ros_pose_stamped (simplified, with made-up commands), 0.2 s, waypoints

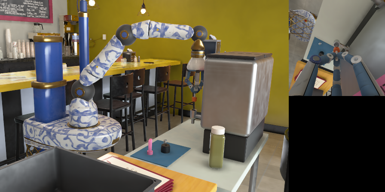R 554 199 982, 0 0 -100, 100 -7 0, 2, tips 0 -9 146, 8 4 146, -8 4 146. Base. Camera 962 -1025 1215, -47 86 -21, 87 49 2
pose: {position: {x: 0.5540, y: 0.1985, z: 0.9823}, orientation: {x: 0.731, y: 0.683, z: -0.001, w: 0.001}}
gripper: {position: 0.0016}
thumb: {thumb_x: 0.0000, thumb_y: -0.0094, thumb_z: 0.1458}
index: {index_x: 0.0076, index_y: 0.0039, index_z: 0.1462}
middle: {middle_x: -0.0076, middle_y: 0.0039, middle_z: 0.1464}
base: {forward: 0.0000, left: 0.0000, turn_left: 0.000}

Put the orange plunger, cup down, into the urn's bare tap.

pose: {position: {x: 0.5540, y: 0.1987, z: 0.9671}, orientation: {x: 0.731, y: 0.682, z: -0.001, w: 0.001}}
gripper: {position: 0.0000}
thumb: {thumb_x: 0.0000, thumb_y: 0.0028, thumb_z: 0.1388}
index: {index_x: -0.0075, index_y: -0.0049, index_z: 0.1362}
middle: {middle_x: 0.0087, middle_y: -0.0054, middle_z: 0.1353}
base: {forward: 0.0000, left: -0.0002, turn_left: 0.000}
